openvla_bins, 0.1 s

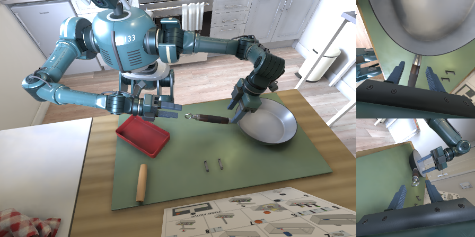R -6 -25 620, 97 12 20, 23 -43 -87, 50. L 203 -19 631, -24 60 76, 2 79 -62, 55. Base. Camera 1415, -4 -61 -79

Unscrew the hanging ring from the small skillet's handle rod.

128 128 128 128 128 127 117 128 128 128 128 128 128 128 128 128 128
